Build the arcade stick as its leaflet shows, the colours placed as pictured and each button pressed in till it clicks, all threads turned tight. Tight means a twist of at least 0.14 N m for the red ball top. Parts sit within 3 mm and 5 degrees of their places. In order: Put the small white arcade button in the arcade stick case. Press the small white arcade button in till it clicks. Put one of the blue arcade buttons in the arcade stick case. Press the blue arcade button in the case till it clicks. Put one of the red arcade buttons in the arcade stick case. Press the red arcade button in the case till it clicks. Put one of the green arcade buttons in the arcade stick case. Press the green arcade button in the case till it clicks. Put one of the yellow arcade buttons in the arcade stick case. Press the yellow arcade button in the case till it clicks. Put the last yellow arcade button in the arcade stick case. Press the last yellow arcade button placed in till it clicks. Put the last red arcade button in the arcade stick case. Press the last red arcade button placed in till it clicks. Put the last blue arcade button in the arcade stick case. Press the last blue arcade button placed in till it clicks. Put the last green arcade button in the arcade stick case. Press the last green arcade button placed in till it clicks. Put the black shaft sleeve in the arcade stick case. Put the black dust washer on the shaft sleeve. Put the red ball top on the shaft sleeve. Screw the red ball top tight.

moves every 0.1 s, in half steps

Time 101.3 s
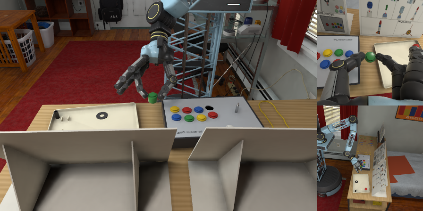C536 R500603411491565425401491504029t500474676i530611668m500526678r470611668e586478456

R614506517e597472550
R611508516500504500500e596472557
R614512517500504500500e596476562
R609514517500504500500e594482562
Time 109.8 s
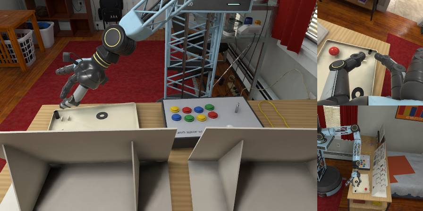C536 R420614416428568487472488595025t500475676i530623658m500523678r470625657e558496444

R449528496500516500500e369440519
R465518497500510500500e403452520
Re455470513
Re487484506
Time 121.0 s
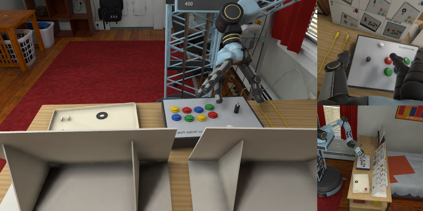C536 R567606411506568427402490483134t500421681i530625657m500577682r470624657e662524508

Rt500486495
hold
Rt500497499
R487498502503500501500t500502499m500497499
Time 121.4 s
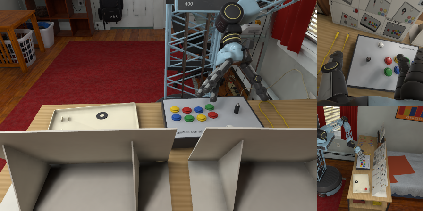C536 R567606411506568427402490482153t500408676i530625657m500590679r470624657e662524508

R465492502507500501500t500506500m500493500
R437486503512500501500t500509499m500491499
R412482504516500501500t500510499m500491499e444466416
R400478506518502500500t500510500m500491500e435468410
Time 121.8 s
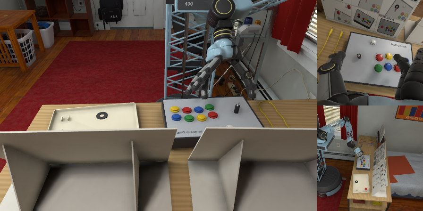C536 R555603412506573432402491482139t500418676i530624657m500579678r470624657e655520496

R395478506521502501500t500508500m500490500e427470409
R394482506521500501500t500507500m500489500e420474408
R393484505521500501500t500506500m500489500e421478414
R393490505521500503500t500507500m500489500e415484420
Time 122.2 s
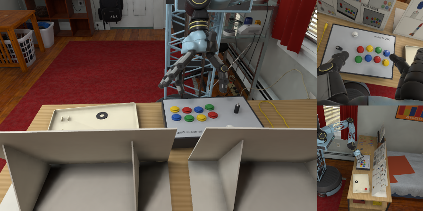C536 R533599413505582443402493481117t500427676i530625657m500566678r470624657e639516477

R393492505523502502500t500507500m500489500e413486425
R393498505523502502500t500508499m500489500e410496429
R393508505526502503500t500508499m500489500e409504434
R397516505526500503500t500509500m500489498e411512439
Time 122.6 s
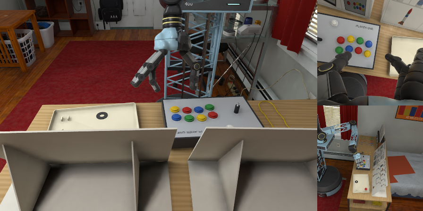C536 R511598415504591458402495481095t500435676i530625657m500553678r470624657e620516462

R397524505525500501500t500509500m500489493e409522443
R397532505523502502500t500509500m500489488e410528449
R399536504520502504500t500509500m500489485e413530456
R403538504517500503500t500509499m500496492e409532461
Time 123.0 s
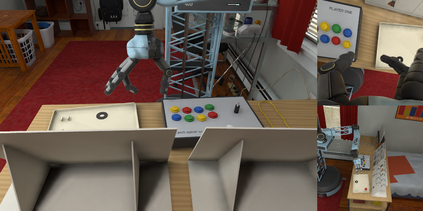C536 R489604416503597474402498481069t500445676i530625657m500537666r470624657e600522450

R403544504517500503500t500510495m500497494e406534464
R403548504517502503500t500511490e411536469
R406548505515502504500t500511486m500499498e411534475
R407552506517500503500t500509490m500498499e411542480
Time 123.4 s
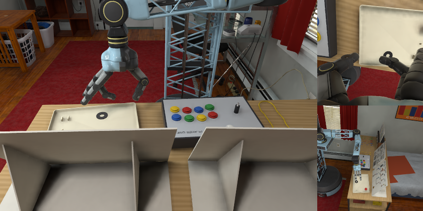C536 R469614417502599487402499481052t500459667i530625657m500534660r470624657e581530444

R408550504517500503500t500507499i500498502m500492497r500497503e411542484
R417544504514502502500t500498500i500500499m500501500r500501500e419538489
R435538504513502503500t500499496m500503501e436528494
R461524502508500503500t500499496i500502498r500501499e465514497
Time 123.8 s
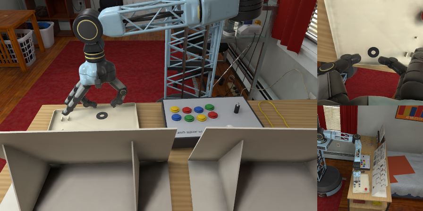C536 R451623418501600499402501482046t500463661i530621660m500533659r470625657e563539441

R485512501t500500497i500505496e488504499
R497502499
Rt500500499i500502498
R500502500
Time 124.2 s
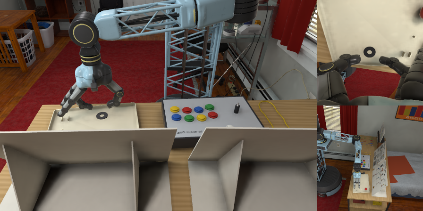C536 R449624418501600500402501481048t500463658i530625657m500534660r470624657e561540441

hold
hold
hold
R501518502
R500532504
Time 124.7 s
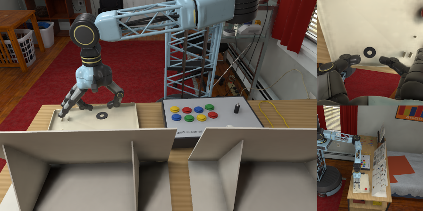C536 R450626419501600500402500482048t500463658i530624657m500534660r470625657e561540441

R500536504e501516502
R498530501e501514502
R500526500e501512502
R500526500e498508501
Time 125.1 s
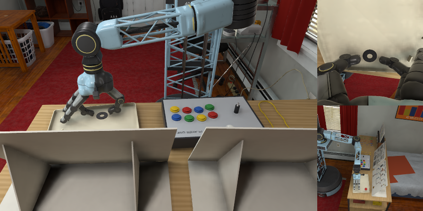C536 R449632419500600500402500481048t500463658i530624657m500534660r470625657e561544441

R500518500e503504501
hold
hold
hold
R500504500500502500500t500503501m500497501
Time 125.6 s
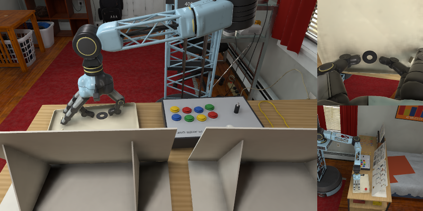C536 R449633419500600500402500482047t500463657i530624657m500534659r470625657e561545441

Rt500506501m500494501
Rt500509500m500490500
R501506502500502500500t500511500m500489500
Rt500501500m500499500
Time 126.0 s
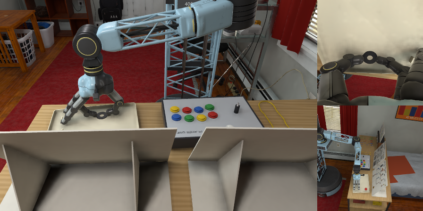C536 R449633419500600500401500483031t500471658i530624657m500526660r470625657e561545441

R500504500500502500500t500502499i500495504m500498498r500495504
Ri500493506m500497498r500493506
R500504500500502500500t500502499i500492506r500492506
Rt500503500i500492506m500496499r500492506
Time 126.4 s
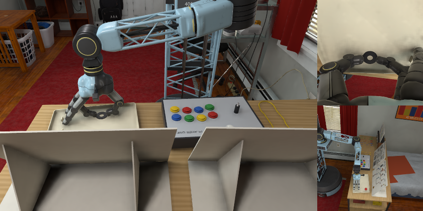C536 R449633419500600500401500484031t500471657i530618662m500526659r470619662e561545441

R501502502i500492506r500492506
R501494502501502497500t500503499i500492506r500492506
R503484501i500492505m500495499r500492505
R503476501i500492505r500492505
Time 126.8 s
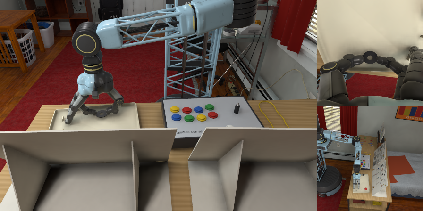C536 R450630419500600500401500485031t500472658i530610668m500526660r470610668e561543441

R504474500500498500500t500503499i500492505m500495498r500492505e506486499
R511474499500492500500i500492505r500494504
R519474497500484500500i500493504r500494504
R534470496500474500500
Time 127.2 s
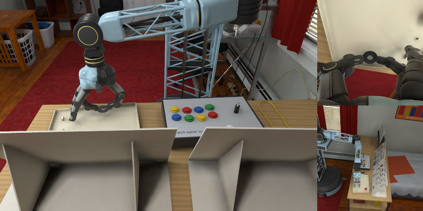C536 R452624419500600499403500477031t500472658i530601673m500526660r470603673e564541441

R546464497502466499500e547476504
R552462496502462499500e547482505
R549464495502462499500e546480506
R551462495500462500500e551472508
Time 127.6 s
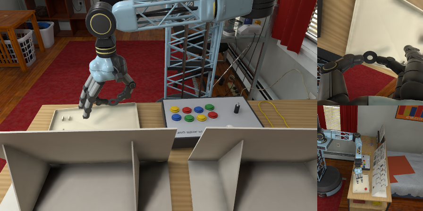C536 R463616418500600500413500451031t500472658i530600674m500526660r470601673e574537442

R554462495502462499500e549474509
R556460496502462499500e550474511
R557464494502462499500e551476512
R558470495502462499500e549478513
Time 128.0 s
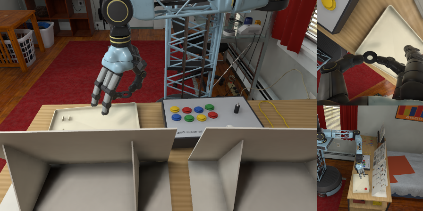C536 R475608417500600500430500429031t500472658i530600674m500526660r470601673e585533445

R558474495502462499500e547478514
R555478497500462500500e548480516
R554482495500462500500e548482516
R554488495502462499500e547486517
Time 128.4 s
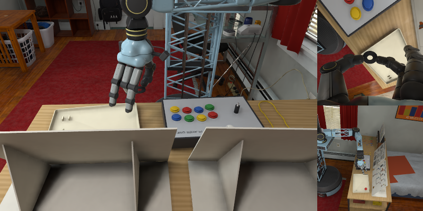C536 R487603416500600500453500412031t500472658i530600674m500526660r470601673e596529448

R554492495502462499500e545490518
R555496495502462499500e546492520
R558500495500462500500e547494521
R560502495500462500500e550494524
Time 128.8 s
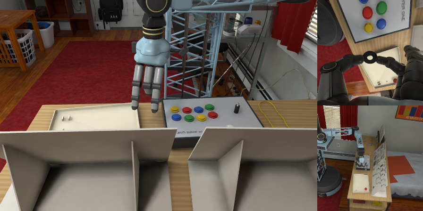C536 R499602415500600500479500402031t500472658i530600674m500526660r470601673e606529453

R563502495500462500500e548494525
R563502495502462499500e547494526
R560502495502462499500e547494526
R557502494502462499500e542494526
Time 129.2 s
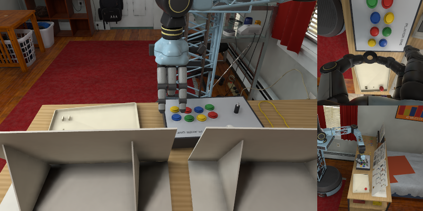C536 R512602414500600501508501400031t500472658i530600674m500526660r470601673e617529459

R558502495499462498500e539494525
R556502496499462498500e540494527
R552502496500462500500e538494526
R549502495500462500500e535494525
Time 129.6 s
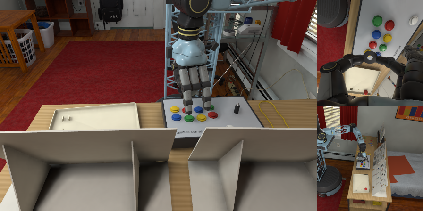C536 R523602413500600500536500407031t500472658i530600674m500526660r470601673e625529464

R547504496502462499500e532494524
R547506496502462499500e530494523
R549508495500462500500e530494525
R551508495500462500500e535496529
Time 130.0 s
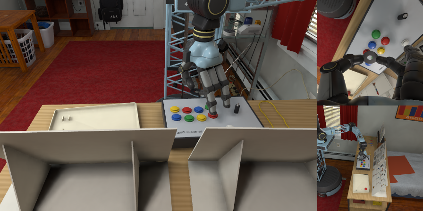C536 R534603412500600501560500420031t500472658i530600674m500526660r470601673e632529470

R554508495500462500500e532498529
R555512495500462500500
R556512496500462500500
R560512495500462500500
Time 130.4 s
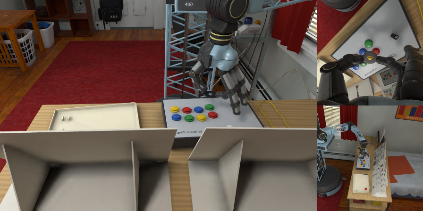C536 R545604411499600501580501440031t500472658i530600674m500526660r470601673e639529476

R563514495500462500500
R564518495500462500500
R564518495500462500500
R560516495500464500500
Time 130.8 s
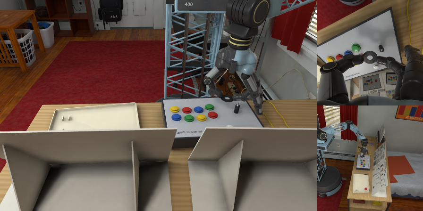C536 R559608410499600500594501465031t500472658i530600674m500526660r470601673e646528484

R554514495499464498500
R543512496499470498500
R530510498500478500500
R515506499
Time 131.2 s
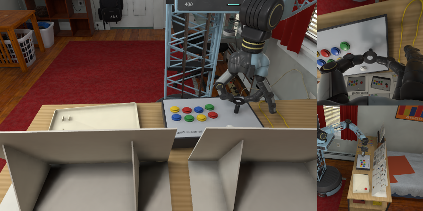C536 R567610409499600500599501484031t500472658i530600674m500526660r470601673e650527488

hold
hold
R500502500
hold
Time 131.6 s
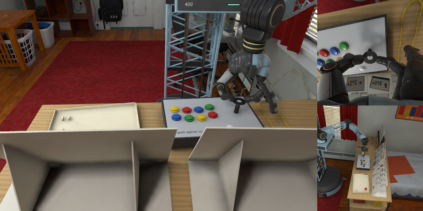C536 R568610409500600500599501484031t500472658i530600674m500526660r470601673e650527489

R500502500
hold
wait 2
R496510502500498500500
R495516503
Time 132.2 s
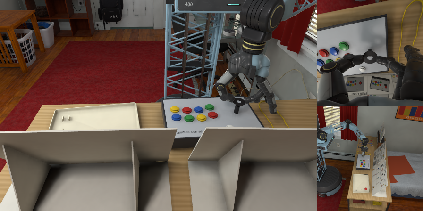C536 R567611410499600500599501485031t500472658i530600674m500526660r470601673e650528489

R496520502
R501518502
R501518502e504554507
R500518500e504556507
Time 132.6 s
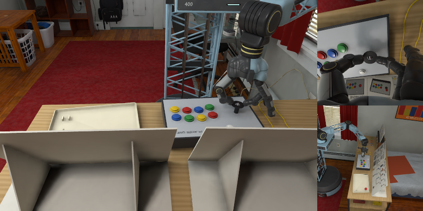C536 R567614410499600500599501485031t500472658i530600674m500525660r470601673e650533489

R500522500e498530501
R500520500
R498524501
R498530501
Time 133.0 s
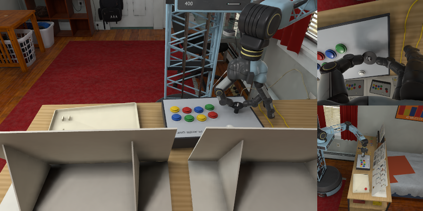C536 R567615410499600500599500485030t500471657i530600674m500524655r470601673e650536489

R498534501
R497534499
Rt500502499r500499500
Rt500502500m500499501
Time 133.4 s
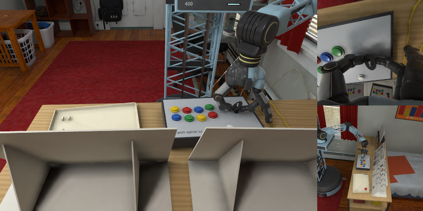C536 R567620410500600500599501485023t500474657i530600674m500521658r470600674e650539489

Rt500502500m500499501
Rt500503500m500498500
Rm500497500
R500502500m500498500
Rt500499500i500507496m500503501r500507496
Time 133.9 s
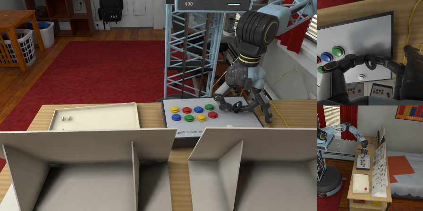C536 R567620410500600500599501485021t500475657i530600674m500519659r470600673e650538489

R500502500500502500500t500492502i500516490m500511501r500516490
Rt500488501i500523484m500515501r500516490
R500500500t500488502r500515490
R498488501t500493501r500511492
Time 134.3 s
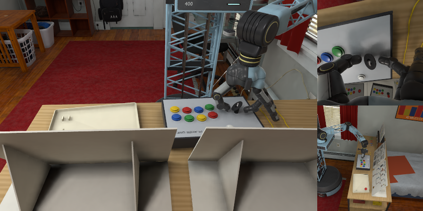C536 R567620410499600500599501484045t500465659i530623659m500533660r470620661e650538489

R498478501500502500500t500497500r500507494
R500474500501506497500
R501480497504512494500t500500499e491478487
R499490498507522487500r500503497e479474472
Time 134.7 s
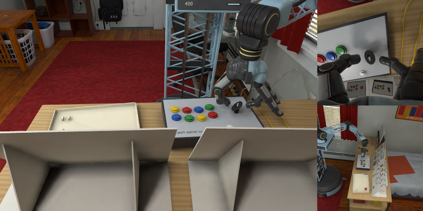C536 R567615410502600502597498478048t500463658i530624657m500534660r470622660e649534488

R497498499509530482500e474468466
R496498497508532480500r500504496
R496498497509532482500
R497500499509532482500e466470463
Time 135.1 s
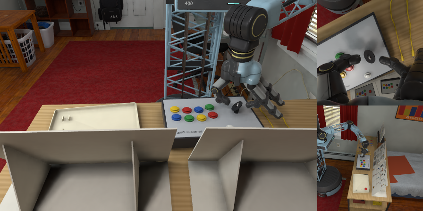C536 R567614409516599506588488455048t500463658i530624657m500534660r470622659e643528480

R497500499508532480500r500504496
R498502501508532480500
R497500499508532480500e467470470
R499498498509532482500
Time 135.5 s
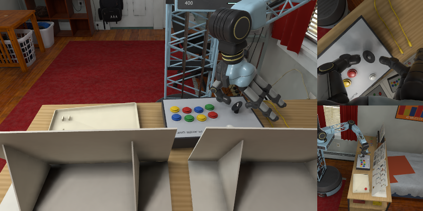C536 R567614409531595506573480434048t500463658i530624657m500534660r470622659e636523474

R498500501511532481500
R500498500508532480500e467472474
R497500499508532480500
R498500501509532482500
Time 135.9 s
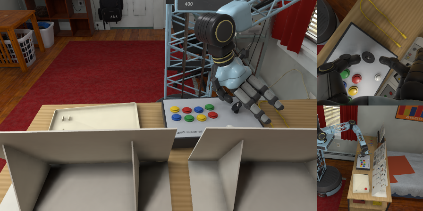C536 R568613409544590503552477418048t500463658i530624657m500534660r470622659e630518468

R498500501509534482500e461450477
R498502501508534480500e454436476
R498500501508532480500
R498500501509532482500
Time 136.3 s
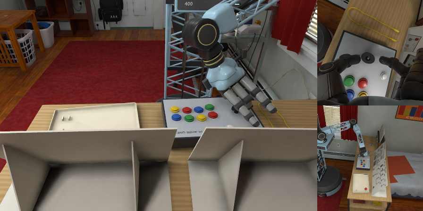C536 R567613409556583496527477407048t500463658i530624657m500534660r470622659e621509463

R500500500509532482500
R500500500509532482500e474476488
R498500501507530483500
R499500503505522488500
